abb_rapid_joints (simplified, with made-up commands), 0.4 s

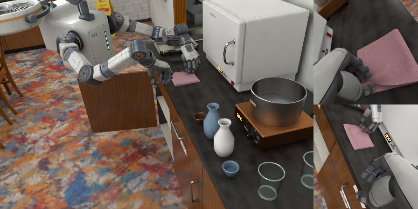R joints 71 24 -35 64 81 -99 -51, 526 -115 911, 1 0 -100, 14 99 0, 29, tips 15 25 125, 21 69 125, 4 69 125, -12 69 122, -28 71 109. L joints 47 47 -35 96 65 -75 -2, 508 195 817, -2 0 -100, -84 54 2, 13, tips 15 -31 124, 21 -57 126, 4 -61 125, -12 -59 122, -28 -62 110. Torso joints 449. Camera 1138 -977 1494, -50 67 -55, 84 54 -10
T_ROB_R: MoveAbsJ [71.3,24.1,-34.5,64.4,81.3,-99.3,-50.9], v10, fine, tool0;
T_ROB_R: g_MoveTo 28.7;
T_ROB_R: Set_thumb [14.6,25.0,124.8];
T_ROB_R: Set_index [21.0,68.6,125.3];
T_ROB_R: Set_middle [4.1,68.9,125.5];
T_ROB_R: Set_ring [-12.4,69.0,121.8];
T_ROB_R: Set_little [-27.5,71.4,109.1];
T_ROB_L: MoveAbsJ [46.8,47.1,-35.2,96.5,65.0,-74.9,-2.2], v10, fine, tool0;
T_ROB_L: g_MoveTo 13.4;
T_ROB_L: Set_thumb [15.5,-30.6,124.5];
T_ROB_L: Set_index [21.0,-57.1,125.6];
T_ROB_L: Set_middle [4.1,-60.8,124.5];
T_ROB_L: Set_ring [-12.4,-59.2,121.8];
T_ROB_L: Set_little [-27.9,-61.7,109.6];
Set_torso [449.1];

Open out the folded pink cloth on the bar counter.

T_ROB_R: MoveAbsJ [71.4,24.0,-34.6,64.3,81.2,-99.3,-50.9], v10, fine, tool0;
T_ROB_R: Set_index [21.0,69.1,125.2];
T_ROB_R: Set_middle [4.1,68.9,124.8];
T_ROB_R: Set_ring [-12.5,68.9,121.8];
T_ROB_R: Set_little [-27.4,71.3,109.1];
T_ROB_L: MoveAbsJ [47.4,46.0,-35.8,95.3,64.5,-75.0,-2.3], v20, fine, tool0;
T_ROB_L: g_MoveTo 0.0;
T_ROB_L: Set_thumb [15.3,-38.1,124.6];
T_ROB_L: Set_index [21.0,-46.6,125.0];
T_ROB_L: Set_middle [4.1,-53.8,125.9];
T_ROB_L: Set_ring [-12.5,-50.2,121.8];
T_ROB_L: Set_little [-27.5,-52.0,109.6];
